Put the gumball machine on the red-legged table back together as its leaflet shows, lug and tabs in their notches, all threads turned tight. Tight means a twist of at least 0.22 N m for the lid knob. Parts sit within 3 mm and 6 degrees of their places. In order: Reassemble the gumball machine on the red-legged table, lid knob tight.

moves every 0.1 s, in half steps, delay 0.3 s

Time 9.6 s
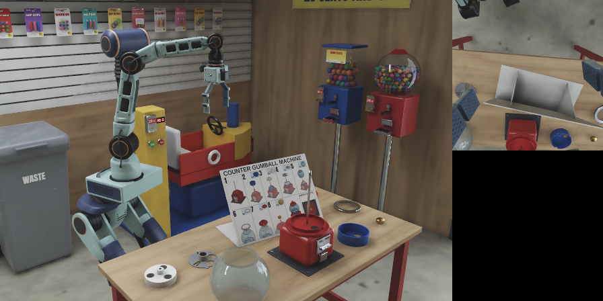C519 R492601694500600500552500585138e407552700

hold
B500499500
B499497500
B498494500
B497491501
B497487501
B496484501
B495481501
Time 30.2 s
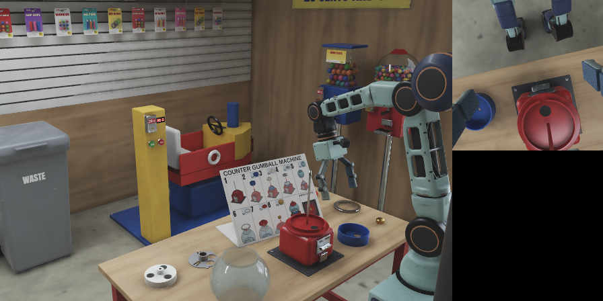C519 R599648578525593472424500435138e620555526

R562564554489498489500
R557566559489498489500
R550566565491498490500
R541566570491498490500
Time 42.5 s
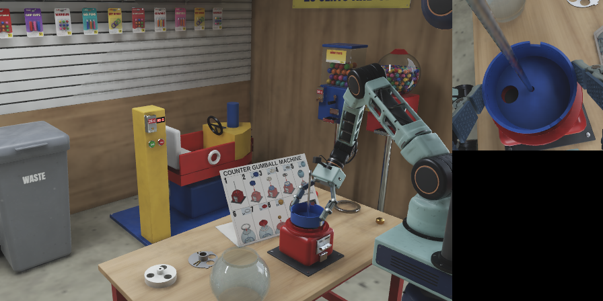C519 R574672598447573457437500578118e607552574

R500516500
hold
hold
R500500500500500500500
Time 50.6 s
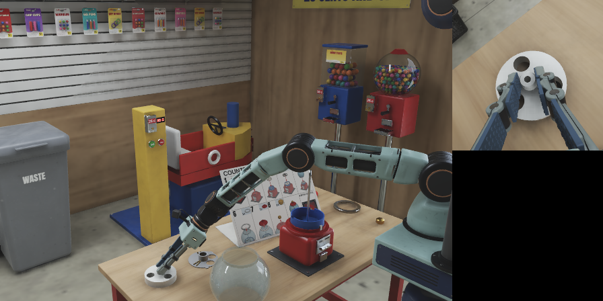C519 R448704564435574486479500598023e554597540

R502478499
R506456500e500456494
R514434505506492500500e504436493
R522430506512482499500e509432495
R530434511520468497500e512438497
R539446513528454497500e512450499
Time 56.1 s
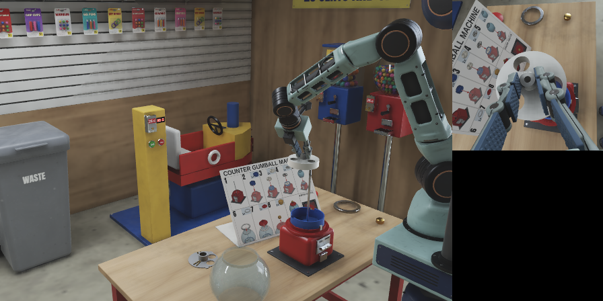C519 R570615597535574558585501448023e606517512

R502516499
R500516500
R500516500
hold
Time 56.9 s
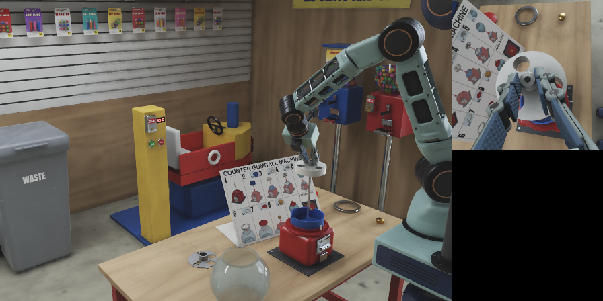C519 R573621596536573558585500447023e605517513

hold
R500518500
R500540500
R500560500
R500574500
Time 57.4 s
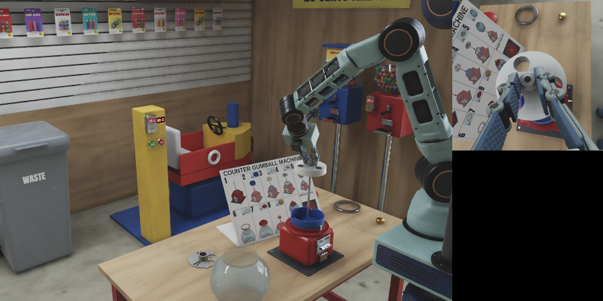C519 R573621596535574558585501447023e605517513

R500586500
R500590500
R500588500e433542505
R502588499
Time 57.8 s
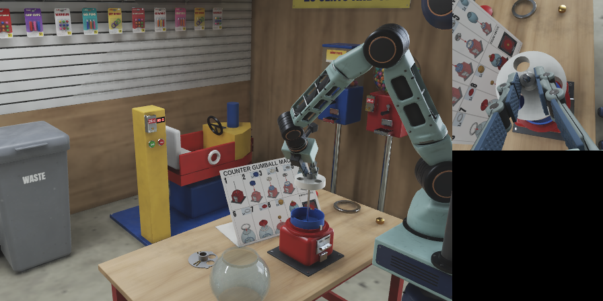C519 R573638596536573558585500447023e593523515

R501584498
R499580498
R499568498
R500550500
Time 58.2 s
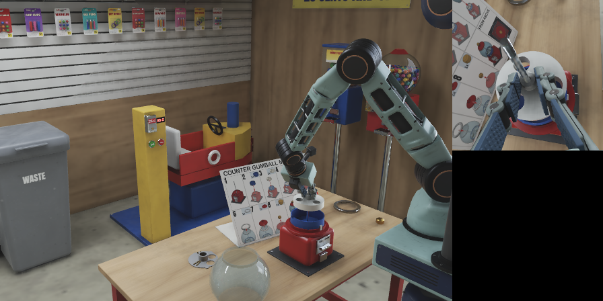C519 R573657596536573558585500447023e578533516

R500532500
R500522500
R500516500
R500514500
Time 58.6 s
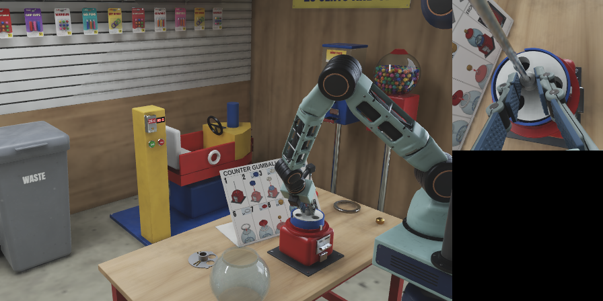C519 R573668596536573558585501447023e571540517

R500508500
hold
R499506498498500501500
hold
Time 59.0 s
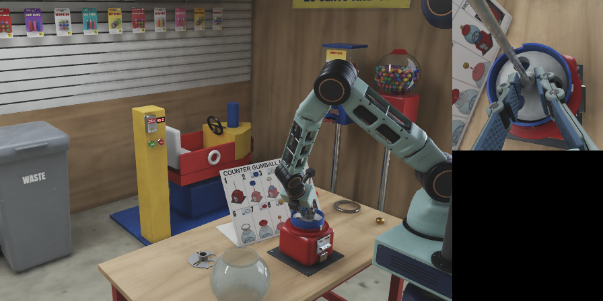C519 R573671596536573558585501447023e568543517

R500500500500500500500
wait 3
R500500500500500500525
R500502500
R500504500498500501500
hold
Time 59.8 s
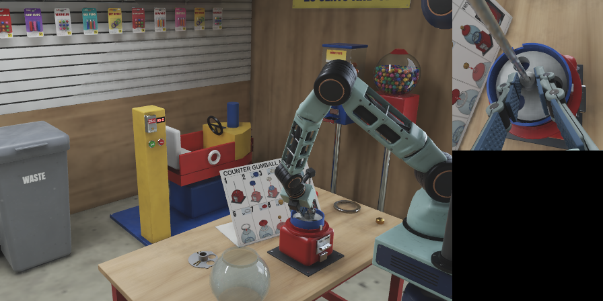C519 R573671596536573558585501447025e568543517

R500500500
hold
hold
R493484488
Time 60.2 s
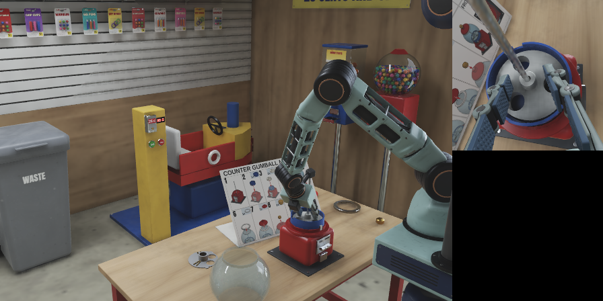C519 R573671596535574558585501447048e568543518

R482464472
R472444458
R462436450499498498503
R443446457498490499500
R426464470496480501506
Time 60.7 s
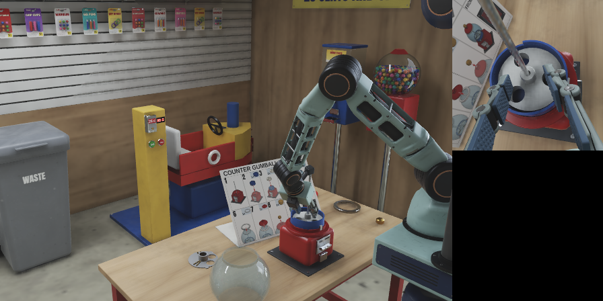C519 R570664591535574558585501447048e573537515

R412498488496472501500
R401528502496470501500
R396544507498472501500
R399546508498478501504
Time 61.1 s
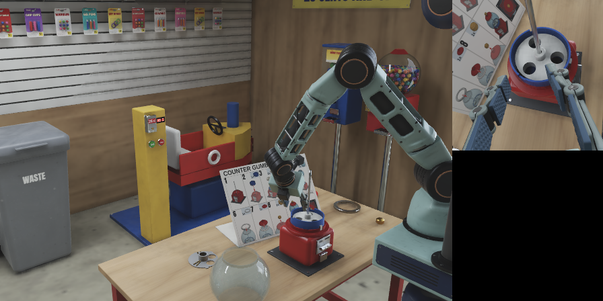C519 R555657584527575560591500459054e577533511

R398548506499480502500
R399548508499480502503
R401548508499478502500
R401548508501476502503
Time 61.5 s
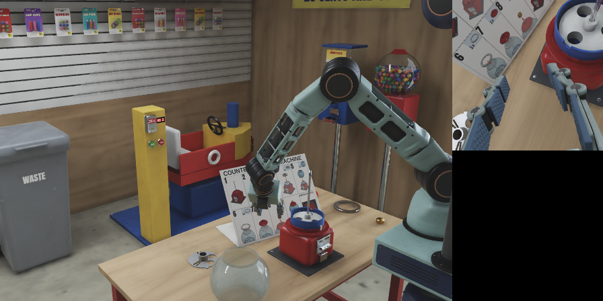C519 R533667585516576563597499476058e567544513

R401550508501472502500
R399548510501472502503
R401548510503472503500
R399548508503472503500
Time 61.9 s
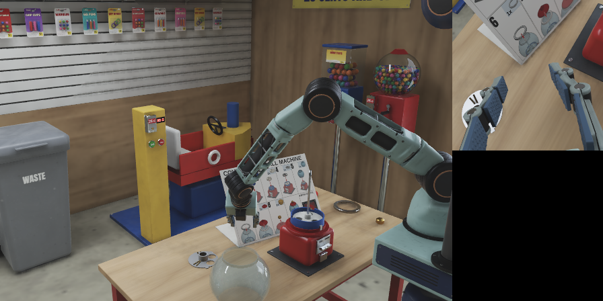C519 R511677587505576564600499493064e559557516

R406546506503474503500
R422536508502478501503
R443528505502482501500
R462518504503488503500
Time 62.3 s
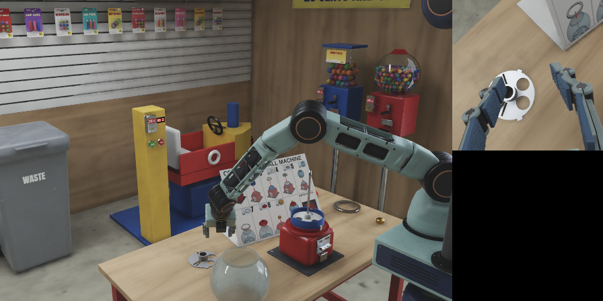C519 R490687588493575565599499511067e552572519

R480508503
hold
R501500502500498500500
hold
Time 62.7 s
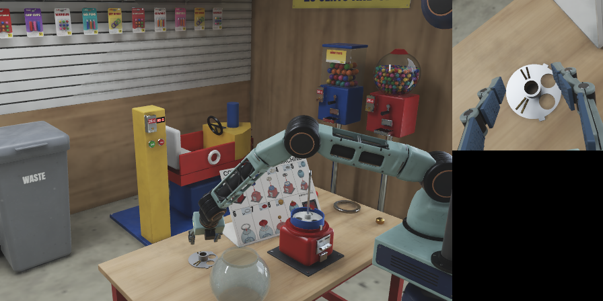C519 R481691589487574566598500520070e550579520

hold
R501520502
R501542504
R503560503
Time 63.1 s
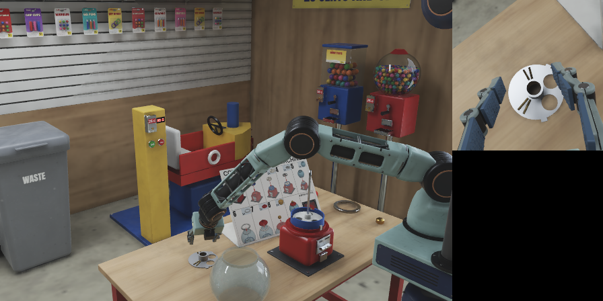C519 R481691589486574566598500521070e550579520

R501560502
R500550500
R500534500
R500516500
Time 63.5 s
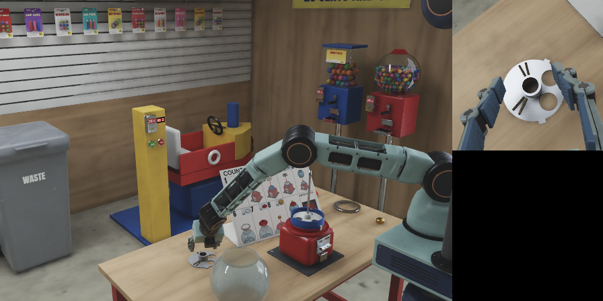C519 R481702589487574566598499521070e549589520

hold
hold
R499500498500500500460
R500500500500500500460
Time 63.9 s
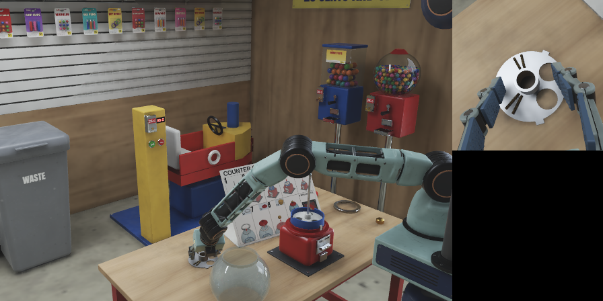C519 R481707590486574566598500521070e548593520

R500500500500500500460
R500500500500500500462
R500500500
hold
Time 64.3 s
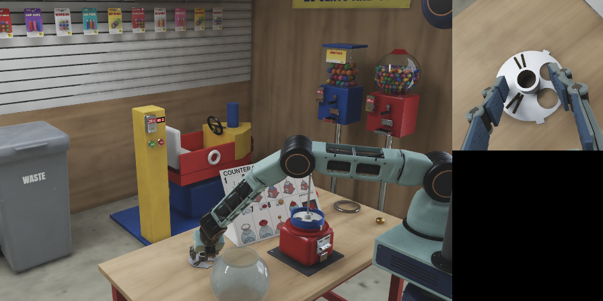C519 R481707589486574566598500521047e548593520

hold
hold
R502478499
R504456499500502500500
R510436499499508502500
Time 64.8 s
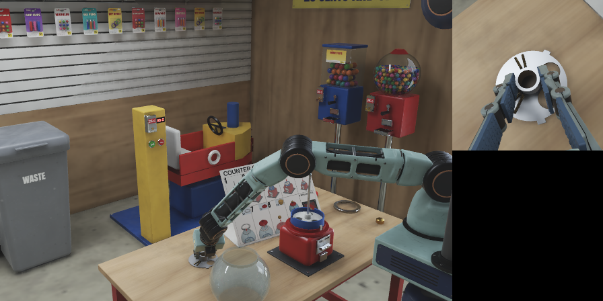C519 R481707589486574566598500521033e548593520

R519432501497516505500
R521436501495532512500
R525448500491548515500
R529454499490556517500
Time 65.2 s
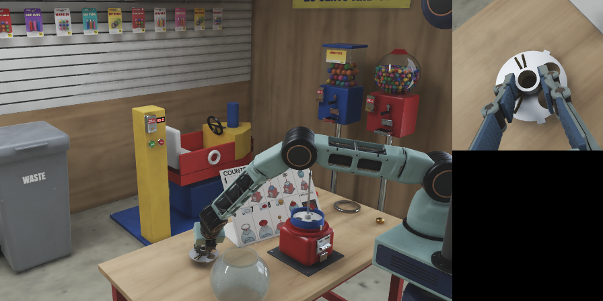C519 R483697589487574566599502517033e550581520

R531456500492554517500
R533456499493556519500
R533458499493556519500
R533462499492556517500
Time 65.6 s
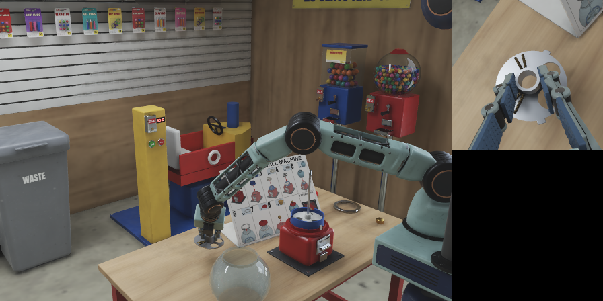C519 R489686589501578563598513482032e552575522

R531466500492556517500
R529468499493556514500
R531466498493556514500
R532466498493556514500
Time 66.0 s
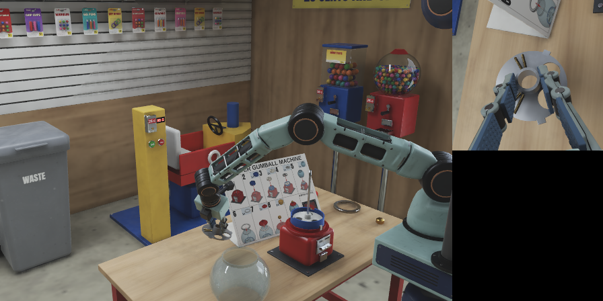C519 R496677589514582555579524444032e554570525

R535466499493556514500
R535466499493556512500
R535464499493556512500
R539462498493556512500
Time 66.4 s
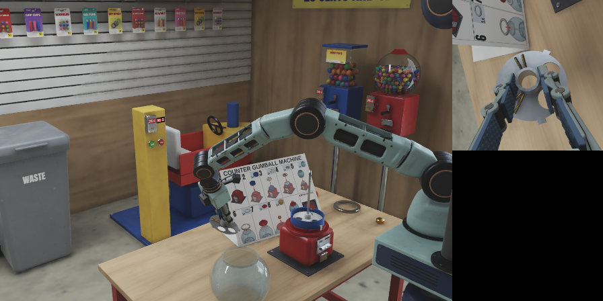C519 R503670588525587542546528416032e557567529

R541460499493556512500
R543460499492556510500
R543460497492556508500
R545460498490558509500
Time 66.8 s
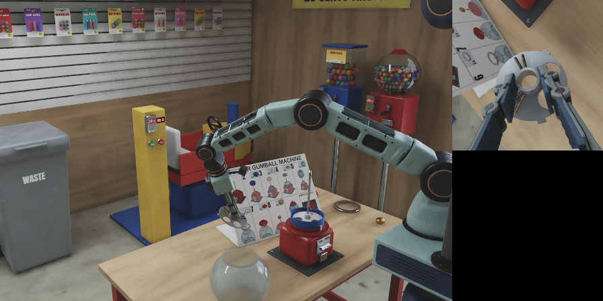C519 R511662588531592526504526403032e561561534

R547460498489556507500
R549458497489556507500
R549456497489558507500
R553454498489558505500e540460512
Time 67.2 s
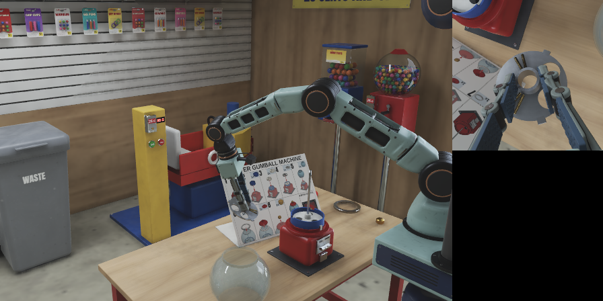C519 R520653588531595507462518409032e568554539

R551456499487556506500e540462512
R547460498485554506500
R545462498485556504500
R541464497485556504500
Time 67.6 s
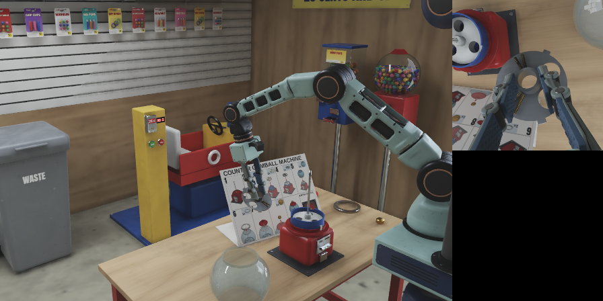C519 R531644587524596487427509433032e577544543

R541464497483556505500
R541464499482554503500
R543464499480552503500
R541464497478552504500
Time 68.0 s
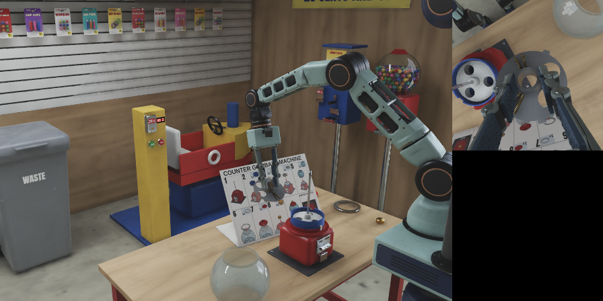C519 R541636587510594469405500469032e587538546

R541464499478552504500
R543464499474554505500
R541464499474550505500
R537468498476544504500
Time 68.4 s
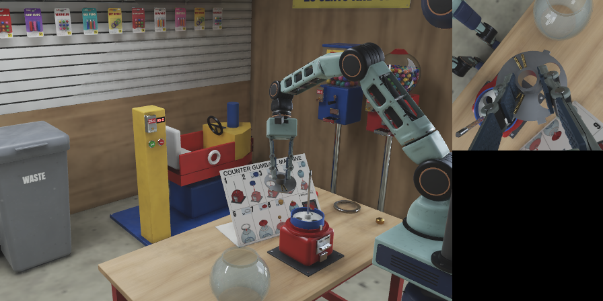C519 R548629586495590456400496504032e594534547

R531472498478538504500
R523480500482528503500
R515486500488516501500
R506494500494508500500
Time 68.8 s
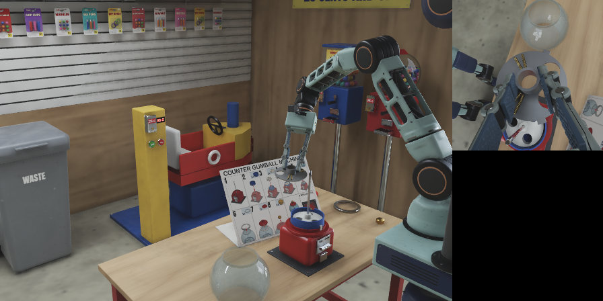C519 R558621586470579446411497545032e606528549

hold
hold
hold
R516502514
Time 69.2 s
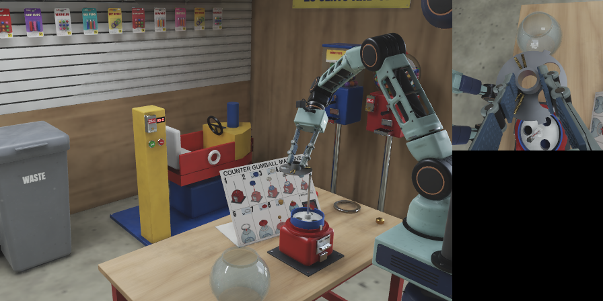C519 R561618586463574444416500555032e607528549

R535506530
R555510550
R563516560500502500500
R553542550
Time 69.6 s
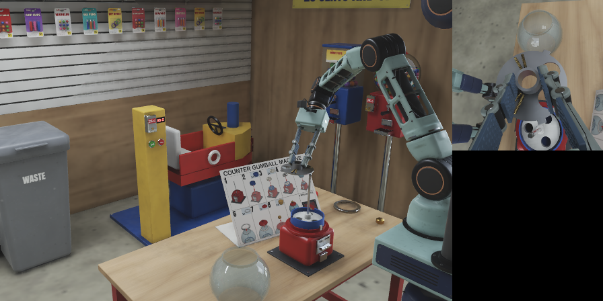C519 R564619589464575444416500555032e608529551

R533570532e492538541
R514592515
R503598505501500498500
R500600500
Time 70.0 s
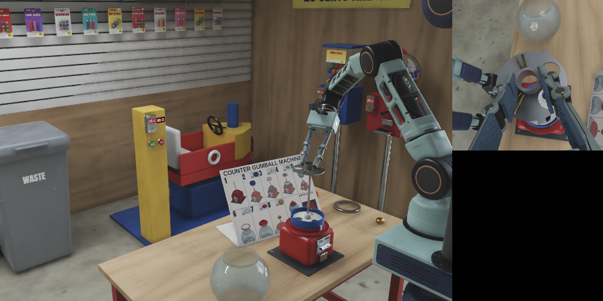C519 R574625599463574444417500556032e610534559

R500598500
R500590500
R500580500
R500562500
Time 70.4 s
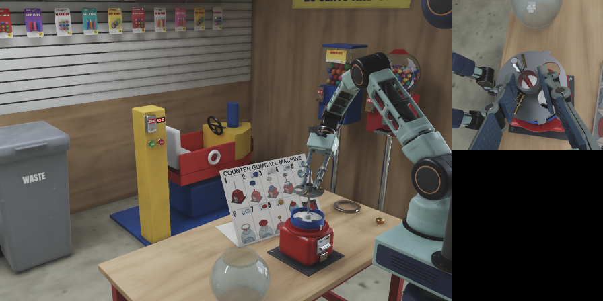C519 R575649600464575444417501555032e606546569

R500542500
R500520500
R500504500
hold
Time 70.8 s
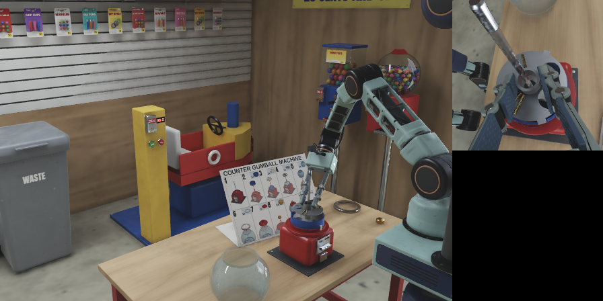C519 R575663600464575444417501555032e604553574

hold
R501506498
R501512498
R501514498
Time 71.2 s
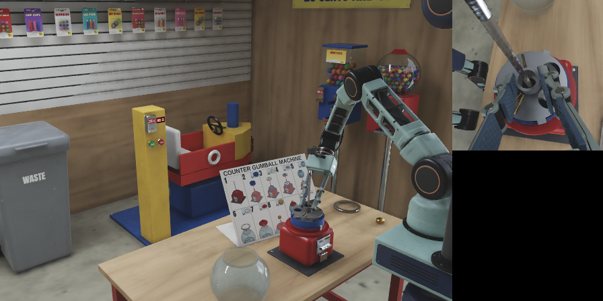C519 R575664600464575445417501555032e604553574

R500514500
R500514500
R500512500
R500508500
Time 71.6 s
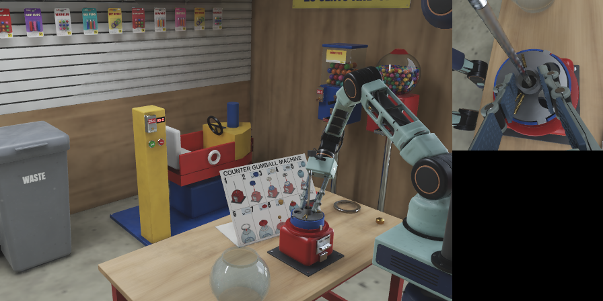C519 R576667600464575444417501555032e604554575

hold
hold
R500500500
hold
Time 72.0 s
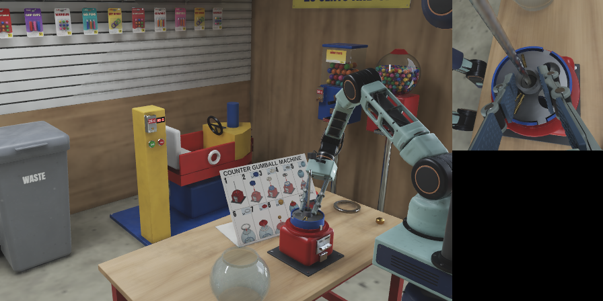C519 R576668600464575445417501555032e604555575

hold
hold
R500500500500500500525
hold
R500502500
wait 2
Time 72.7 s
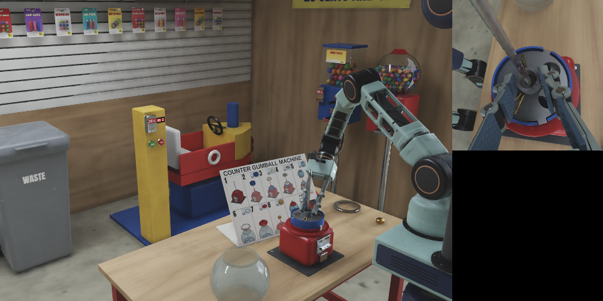C519 R576668600464575444417501555043e604555575

hold
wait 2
R507484512
R517466524
R526446536
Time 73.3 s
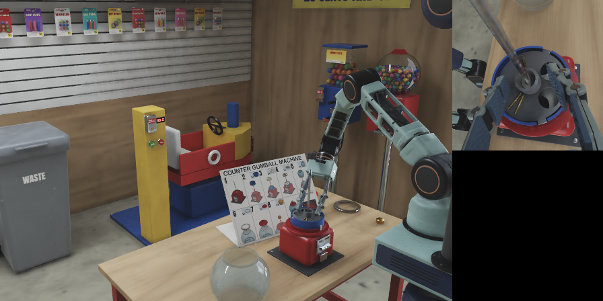C519 R576668600464575444417501555058e604556575

R528430542500500500504
R524414537501494498500
R514404523504488493510
R499400504508482490500
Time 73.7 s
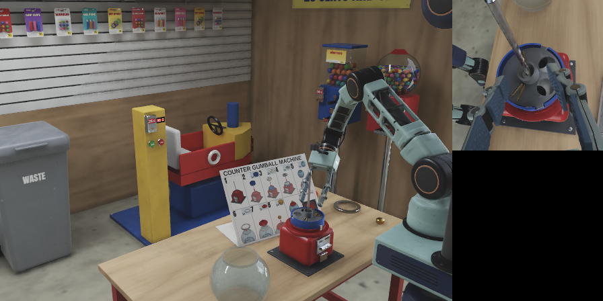C519 R580658607464575445417501555058e608553575

R486398487510476489511
R476402471513470486500
R465416462515468486514
R448442445517466487500
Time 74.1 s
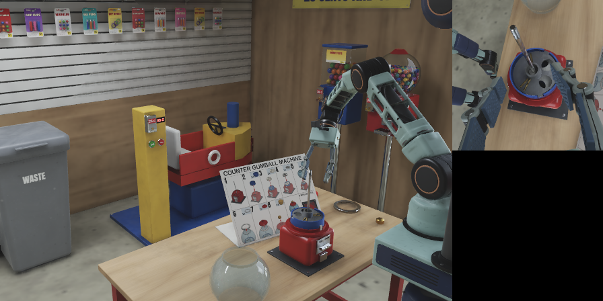C519 R581639610473579445412503547070e608547571

R436470432520464489511
R432498425519468493500
R429516426515474496506
R431530427514478496500
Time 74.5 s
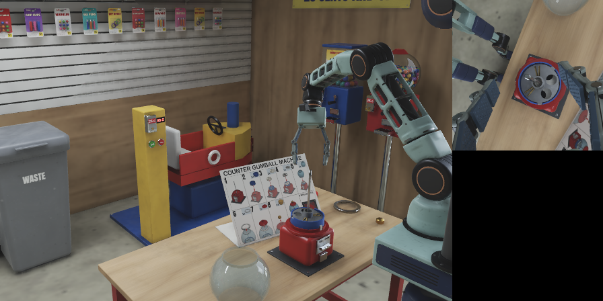C519 R571623598497589454403508522093e601533552

R431538429514480498507
R433540429515478500500e474490449
R434542431515478502508
R434542431516478504500
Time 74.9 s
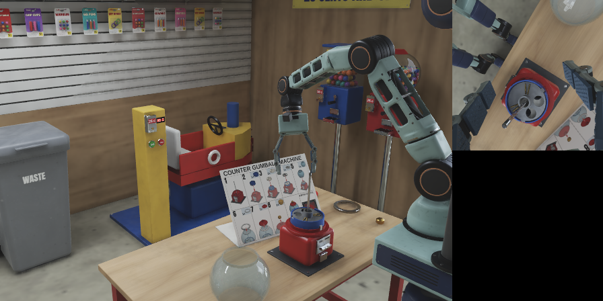C519 R556629582507593465401509505105e596528539

R434542431516478504508
R433542429516478504500
R434542431514478507507
R434542431515476509500
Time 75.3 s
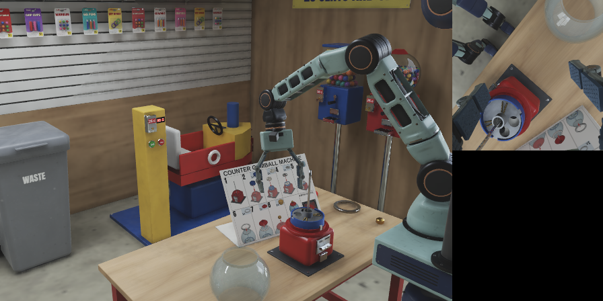C519 R544637568510596475401507491114e592527532

R434542431515476509508
R431544427513478509500
R432544431513478511506
R439538435511480511500
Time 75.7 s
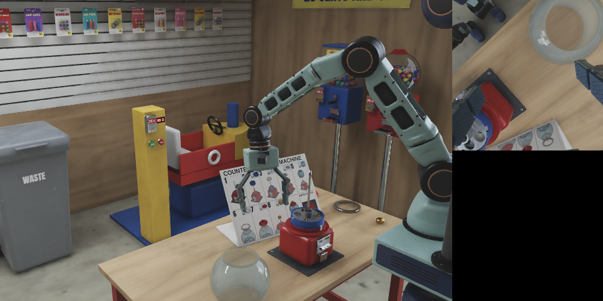C519 R528647551508599489404505472130e585529522

R450532443509482510500
R461524461506486507500
R475516476503492505500
R486508487
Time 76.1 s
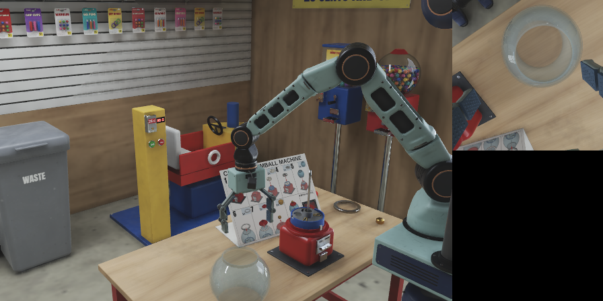C519 R515656537502600499409502458136e579532514

hold
hold
hold
R501514504
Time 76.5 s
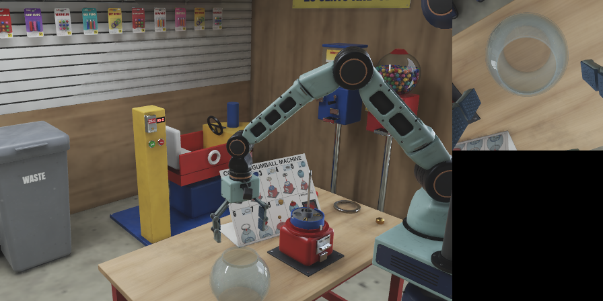C519 R511658534500600500411500455136e577534513

R502532506
R500550506
R499558504
R499554502
R501546502
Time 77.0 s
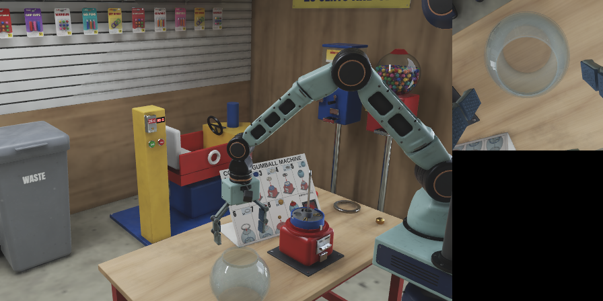C519 R511662535500600500411500455136e574536514

R500534500
R500524500
R500512500
hold
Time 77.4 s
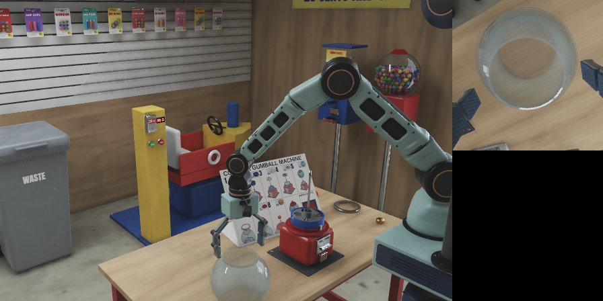C519 R511673535500600500411500455136e569542515

hold
R500498500500500500462
hold
R500500500
